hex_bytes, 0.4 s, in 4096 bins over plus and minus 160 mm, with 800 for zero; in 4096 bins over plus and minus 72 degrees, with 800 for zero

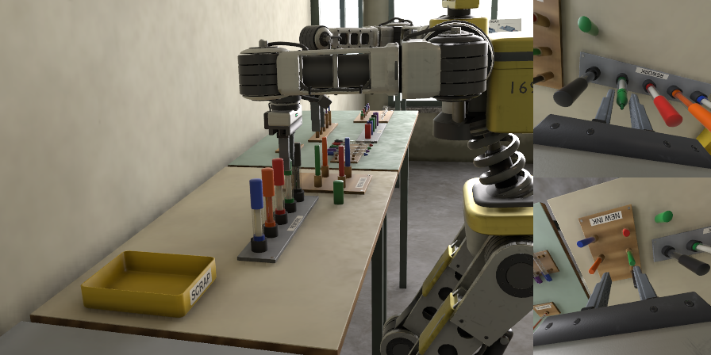R 113 302 1497, 0 100 0, -28 0 -96, 40. L 28 344 1301, 0 100 0, -28 0 -96, 27. Base. Camera 464, -1 28 96, 100 5 0

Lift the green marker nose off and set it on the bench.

800800800800800800A357FF8008007FE80A9AFFFF800800800
